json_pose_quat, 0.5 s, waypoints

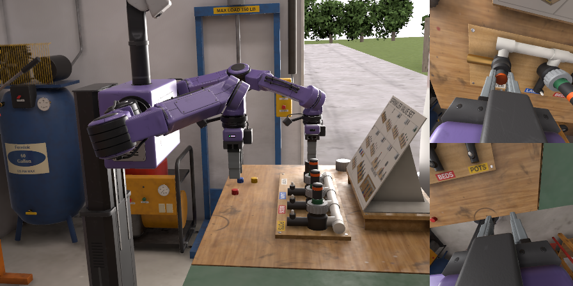R 390 -311 184, 0 0 -100, 0 -100 0, 39. L 608 148 99, 0 0 -100, 0 -100 0, 25. Base. Camera 536 -1516 553, -16 96 -23, 99 15 -4
{"right": {"position": [0.390, -0.311, 0.184], "rotation": [0.001, -1.000, 0.000, 0.000], "gripper": 0.039}, "left": {"position": [0.608, 0.148, 0.099], "rotation": [0.001, 1.000, -0.001, -0.001], "gripper": 0.025}, "base": [0.000, 0.000, 0.000]}

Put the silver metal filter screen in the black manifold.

{"right": {"rotation": [-0.001, -1.000, -0.004, 0.001]}, "left": {"position": [0.608, 0.150, 0.117], "gripper": 0.038}}
